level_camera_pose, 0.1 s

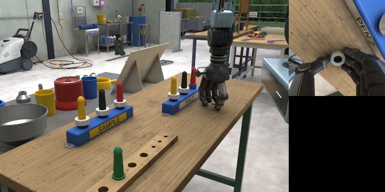R 296 401 1116, 0 100 0, -29 0 96, 40, tips 0 -30 175, 30 27 177, 0 34 178, -30 26 177. Base. Camera 425, 0 31 95, 100 0 0
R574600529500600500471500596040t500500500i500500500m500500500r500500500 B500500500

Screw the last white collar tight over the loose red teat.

R574597529500600500470500595025t500508498i500498499m500489498r500497500
